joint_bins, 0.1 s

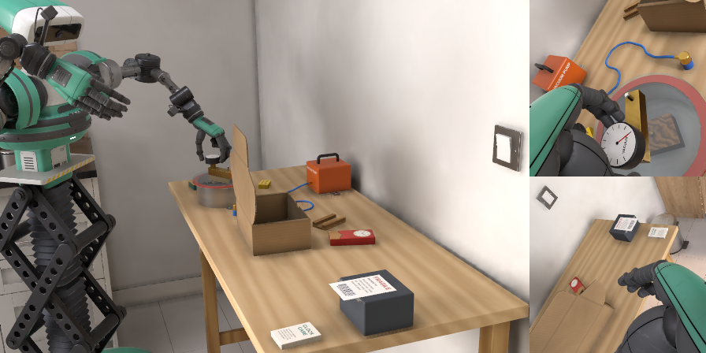R joints 16 70 30 114 -89 84 -93, 439 -349 456, 36 82 -45, 77 -53 -35, 96, tips 15 -12 123, 21 106 124, 4 106 125, -13 107 122, -28 104 102. L joints 101 80 -113 130 51 -55 59, 427 256 139, -1 0 -100, -100 7 1, 59, tips 15 -10 124, 24 -84 125, 7 -84 125, -10 -41 66, -22 -39 60. Torso joints 358. Base. Camera 1157 -1574 659, -28 92 -29, 96 28 -4

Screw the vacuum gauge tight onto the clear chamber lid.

128 128 128 128 128 128 128 255 128 128 128 128 128 128 128 128 128 128 128 128 128 128 128 123 113 133 127 124 95 175 159 128 128 128 128 128 128 128 128 128 128 128 128 128 128 128 128 128 128 128
